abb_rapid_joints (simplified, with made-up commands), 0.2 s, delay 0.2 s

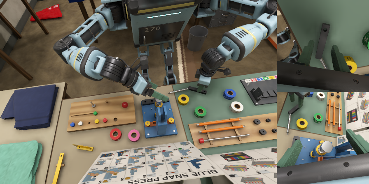R joints 113 46 -75 97 -67 57 -69, 565 -100 227, 16 76 -63, 86 21 47, 100. L joints 129 35 -112 111 -87 72 134, 462 148 50, 0 1 -100, 87 -50 -1, 40. Torso joints 397. Base. Camera 874 -173 734, -54 -2 -84, 11 99 -9
T_ROB_R: MoveAbsJ [113.1,45.9,-75.1,97.2,-66.8,57.2,-69.2], v10, fine, tool0;
T_ROB_R: g_MoveTo 100.3;
T_ROB_L: MoveAbsJ [128.6,34.8,-112.3,110.6,-86.9,72.4,133.7], v10, fine, tool0;
T_ROB_L: g_MoveTo 39.5;
Set_torso [396.7];
Set_base [0.0,0.0,0.0];

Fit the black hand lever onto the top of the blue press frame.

T_ROB_R: MoveAbsJ [111.3,50.1,-69.4,86.9,-51.1,59.4,-56.1], v300, fine, tool0;
T_ROB_L: MoveAbsJ [128.6,34.8,-112.3,110.7,-86.9,72.4,133.6], v10, fine, tool0;
Set_base [-0.1,0.1,0.0];
